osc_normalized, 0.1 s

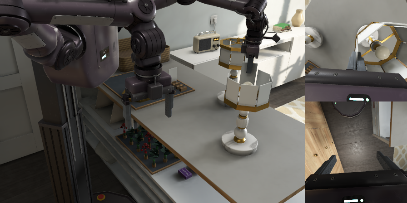R 383 -278 1160, 0 0 -100, 69 72 0, 110. L 626 345 1078, 0 0 -100, 6 -100 0, 2. Base. Camera 613 -943 1594, -27 83 -48, 95 31 -1

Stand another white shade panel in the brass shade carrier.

[0.000, 0.000, 0.000, 0.000, 0.000, 0.000, -1.00, -0.001, -0.002, -0.017, 0.000, 0.000, 0.000, 1.00, 0.000, 0.000, 0.000]
